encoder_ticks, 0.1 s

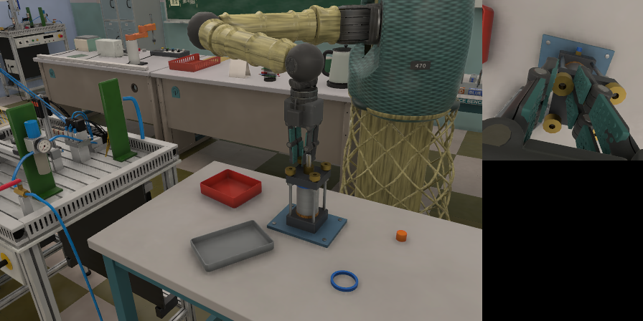R joints 97 64 81 113 -88 -87 75, 671 -342 180, 0 0 -100, 44 90 -1, 22. Torso joints 669. Base. Camera 1600 -281 607, -88 -21 -43, -21 98 -5
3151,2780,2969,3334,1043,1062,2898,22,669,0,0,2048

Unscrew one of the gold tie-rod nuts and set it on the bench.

3135,2782,2983,3331,1041,1065,2604,10,675,0,0,2048
